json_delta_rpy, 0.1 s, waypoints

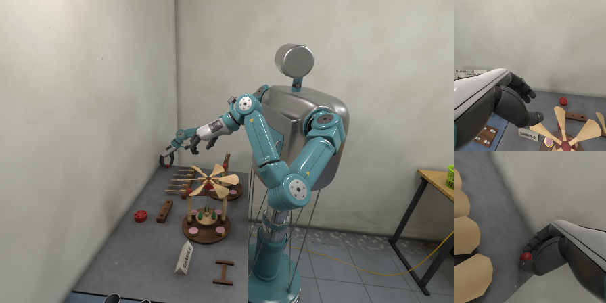R 537 -485 16, 0 0 -100, 99 13 0, 15, tips 15 31 125, 21 61 126, 4 59 126. L 460 131 428, 11 -46 -88, -97 -24 0, 31, tips 15 -23 125, 22 -69 125, 4 -70 125. Base. Camera 628 854 784, -31 -84 -44, -95 31 7

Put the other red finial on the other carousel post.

{"right": {"position": {"x": -0.1, "y": -0.1, "z": -0.2}, "rotation": {"roll": 0.2, "pitch": -0.1, "yaw": 0.1}, "grip": 0.13, "thumb": {"thumb_x": 0.1, "thumb_y": -0.8, "thumb_z": -0.3}, "index": {"index_x": -0.1, "index_y": 0.0, "index_z": -0.3}, "middle": {"middle_x": 0.0, "middle_y": -4.0, "middle_z": -0.2}}, "left": {"position": {"x": 0.0, "y": -0.5, "z": 0.1}, "rotation": {"roll": 0.1, "pitch": -0.4, "yaw": 0.1}, "grip": 0.34, "thumb": {"thumb_x": 0.2, "thumb_y": 0.6, "thumb_z": 0.0}, "index": {"index_x": 0.0, "index_y": -0.5, "index_z": 0.0}}, "base": {"forward": 0.3, "left": 0.7, "turn_left": 0.0}}
